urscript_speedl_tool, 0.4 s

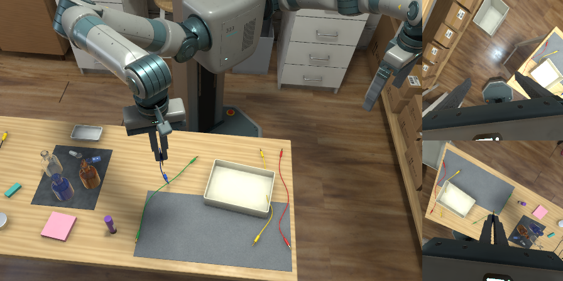R -110 754 530, 0 100 0, -97 0 -24, 7. L 484 719 714, 0 100 0, -77 0 -64, 128. Camera 1041, 2 80 61, 100 -2 0

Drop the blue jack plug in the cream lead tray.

speedl(in_tool([-0.146, -0.005, -0.083, 0.00, 0.00, 0.00]), a=5) # right
rq_move(255) # right
speedl(in_tool([0.000, -0.001, 0.000, 0.00, 0.00, 0.00]), a=5) # left
rq_move(0) # left
